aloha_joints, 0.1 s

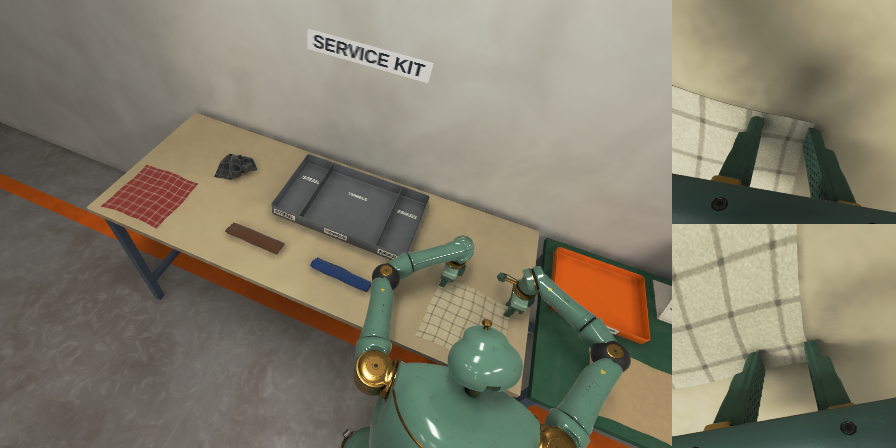R joints 124 28 -107 82 -105 100 -65, 608 -156 19, -3 0 -100, 100 -8 -3, 36. L joints 107 16 -81 69 129 -123 1, 633 94 20, -2 1 -100, 100 -7 -2, 36. Torso joints 156. Base. Camera -253 277 1287, 59 18 -78, 37 -93 7
[1.876, 0.278, -1.421, 1.199, 2.257, -2.139, 0.020, 0.33, 2.156, 0.480, -1.874, 1.431, -1.830, 1.750, -1.139, 0.33, 0.156, 0.000, 0.000, 0.000]

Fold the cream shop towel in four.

[1.877, 0.266, -1.424, 1.172, 2.269, -2.149, 0.013, 0.33, 2.156, 0.474, -1.878, 1.423, -1.827, 1.758, -1.147, 0.33, 0.156, 0.000, 0.000, 0.000]
